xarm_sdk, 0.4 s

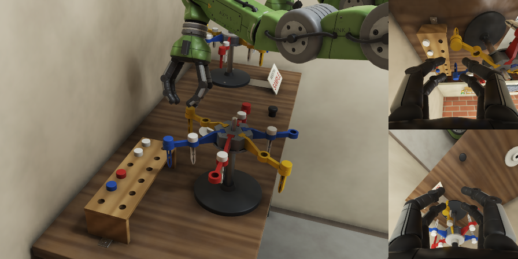R 387 -456 234, 0 0 -100, 67 75 0, 29, tips 18 -23 146, 18 23 146, -18 23 146, -18 -23 147. L 538 16 212, 0 44 -90, -100 7 3, 31, tips 18 24 147, 18 -24 147, -18 -22 147, -18 22 146. Base. Camera 273 814 647, 24 -82 -52, -95 -30 3
right.set_servo_cartesian([386.7, -455.6, 234.4, 180.0, -0.2, 138.2])
right.set_gripper_position(198)
right.move_thumb(18.3, -22.6, 146.3)
right.move_index(18.4, 22.8, 146.2)
right.move_middle(-18.4, 22.8, 146.4)
right.move_ring(-18.4, -23.0, 146.6)
left.set_servo_cartesian([537.9, 16.2, 211.6, 178.1, 26.0, -94.6])
left.set_gripper_position(210)
left.move_thumb(18.4, 23.6, 146.7)
left.move_index(18.4, -23.5, 147.0)
left.move_middle(-18.4, -21.7, 146.6)
left.move_ring(-18.4, 21.9, 146.1)
base.move(0.0, 0.0, 0.0)

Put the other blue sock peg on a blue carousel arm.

right.set_servo_cartesian([386.6, -455.0, 234.9, 180.0, -0.1, 138.2])
right.move_thumb(18.3, -22.9, 146.2)
right.move_index(18.4, 23.2, 146.2)
right.move_middle(-18.4, 22.4, 146.4)
right.move_ring(-18.4, -23.1, 146.5)
left.set_servo_cartesian([587.7, 121.2, 211.3, 178.8, 25.5, -107.4])
left.set_gripper_position(209)
left.move_thumb(18.4, 23.0, 146.8)
left.move_index(18.4, -23.2, 147.0)
left.move_middle(-18.4, -22.4, 147.0)
left.move_ring(-18.4, 22.2, 146.5)
base.move(0.1, -0.1, 0.0)
